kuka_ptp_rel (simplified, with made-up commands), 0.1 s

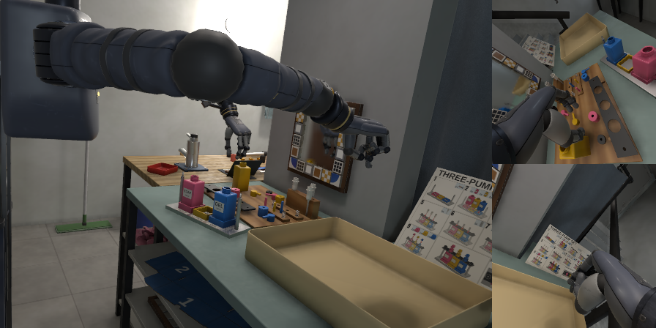R joints 94 62 -99 96 39 -39 63, 688 -331 295, 43 1 -90, 90 -1 43, 0, tips 21 44 80, 18 47 124, 6 44 75, -10 40 66, -22 39 60. L joints 84 51 -96 68 124 -57 -63, 615 302 165, -1 0 -100, -40 91 0, 40, tips 14 -19 124, 24 -74 125, 6 -74 125, -10 -40 66, -22 -39 59. Torso joints 798. Base. Camera 91 -1023 456, 39 89 -22, 92 -37 12

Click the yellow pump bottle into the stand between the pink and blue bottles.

R: PTP_REL {A1 0.14, A2 0.00, A3 -0.01, A4 -0.02, A5 0.21, A6 -0.04, A7 -0.16}
L: PTP_REL {A1 0.42, A2 -1.29, A3 -0.71, A4 -3.76, A5 0.57, A6 0.75, A7 1.20}
L: GRIP(40.1)
SET_torso({t1 -1.1})
